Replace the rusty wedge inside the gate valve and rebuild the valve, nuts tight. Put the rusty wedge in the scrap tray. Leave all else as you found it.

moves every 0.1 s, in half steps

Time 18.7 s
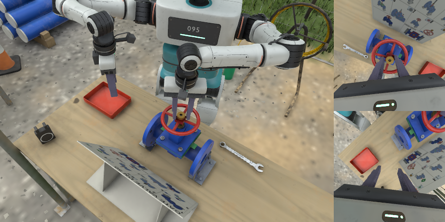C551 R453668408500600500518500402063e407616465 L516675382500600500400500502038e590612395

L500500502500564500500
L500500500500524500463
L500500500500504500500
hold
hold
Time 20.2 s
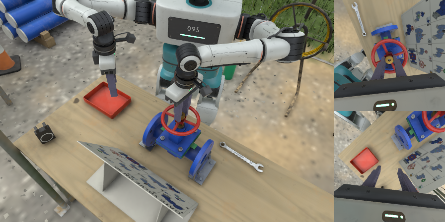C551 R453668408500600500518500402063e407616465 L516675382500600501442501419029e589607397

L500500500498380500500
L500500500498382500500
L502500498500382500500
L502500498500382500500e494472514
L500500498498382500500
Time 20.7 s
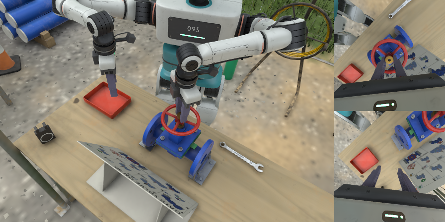C551 R453668408500600500518500402063e407616465 L516675382499600501548501412029e588600401

L500500500498382498500
L500500498500382498500
L502500498500382498500e488470522
L502500500498382498500
L500500500498382498500
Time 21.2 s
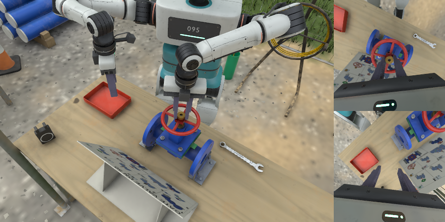C551 R452668408500600500518500402063e407616465 L516675382499600500600501505029e586593406

L500500500500382498500
L502500498500380498500
L502500500500388498500
L502500500500432498500
L500500500500476500500
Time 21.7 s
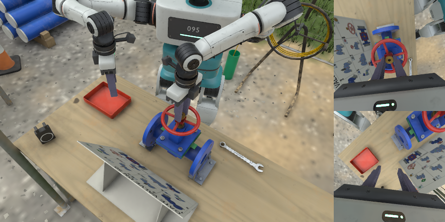C551 R452668408500600500518500402063e407616465 L516675382500600500562500579029e582587411

hold
hold
L500500500500502498510
L500500500500502498509
L502500500500500500500
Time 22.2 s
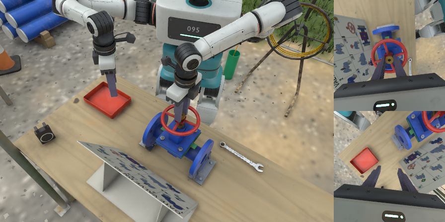C551 R452668408500600500518500402063e407616465 L515675382500600500561500580029e582587411

L502500500
hold
hold
L498500500500508500500
L500500500500548500500e504506494
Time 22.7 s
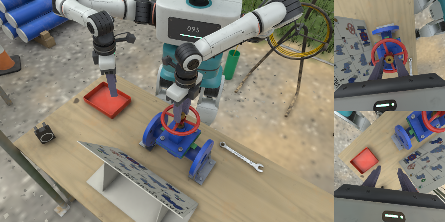C551 R452668408500600500518500402063e407616465 L516675382500600500566500575038e582587411

L500500500500590500500
L500500500500608500500
L500500500500610500500
L500500500500610500500
L500500500500612500500
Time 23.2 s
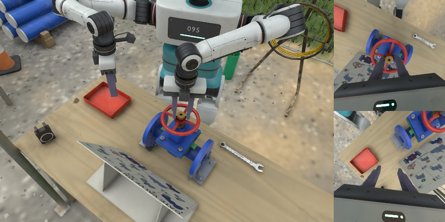C551 R452668408500600500518500402063e407616465 L516675382500600500599500484038e586593406

L500500500500612500500e510522484
L500500500500612500500
L500500500500612500500
L500502500500612500500
L500502500500610500500
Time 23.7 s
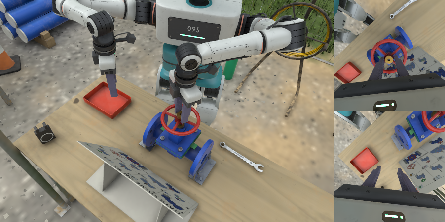C551 R452668408500600500518500402063e407616465 L516675382500600500534500406038e588600401

L500500500500610500500e504520490
L500500500500612500500
L500500500500612500500
L500500500500612500500
L500500500500612500500e500516492
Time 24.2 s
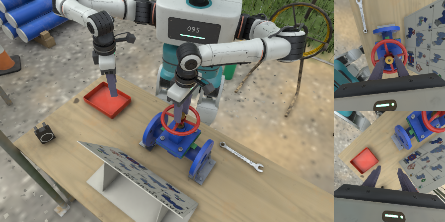C551 R452668408500600500518500402063e407616465 L516675382500600500434499425038e589607398

L500500500500612498500
L500500500500612500500
L500502500500612500500
L500500500500610500500
L500500500500610498500e498512496
